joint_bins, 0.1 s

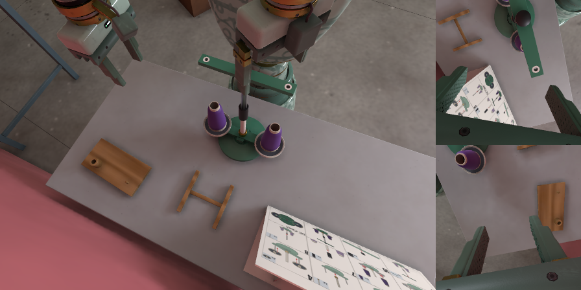R joints 105 35 -75 101 151 -136 29, 469 -154 395, 0 1 -100, 100 -1 0, 52. L joints 119 32 -83 108 156 -125 0, 411 108 434, 1 -1 -100, -83 55 -1, 100. Torso joints 314. Base. Camera 666 153 748, -31 -22 -93, -41 91 -8

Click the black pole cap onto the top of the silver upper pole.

128 128 128 128 128 128 128 122 127 130 129 125 130 123 120 232 128 128 128 128
